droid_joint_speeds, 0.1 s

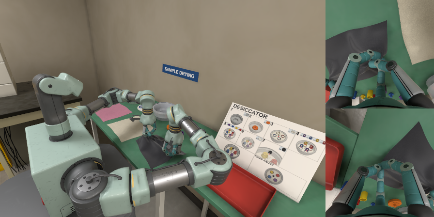R joints 93 30 -80 109 -128 125 125, 456 -112 48, 0 0 -100, -1 100 0, 4, tips 0 3 144, 10 6 140, -12 10 144. L joints 93 29 -79 109 -128 125 126, 454 106 49, 0 0 -100, -1 100 0, 8, tips 0 -21 132, 9 0 139, -6 2 137. Torso joints 247. Base. Camera -6 -549 616, 59 68 -44, 76 -65 3

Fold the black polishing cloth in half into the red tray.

[0.13, -0.06, -0.06, -0.07, 0.02, 0.08, -0.05, 0.91, 0.000, 0.000, 0.000, 0.000, 0.000, 0.000, 0.000, 0.000, 0.000, 0.13, -0.06, -0.05, -0.09, 0.06, 0.11, -0.07, 0.96, 0.000, 0.000, 0.000, 0.000, 0.000, 0.000, 0.000, 0.000, 0.000, 0.000, 0.000, 0.000, 0.00]
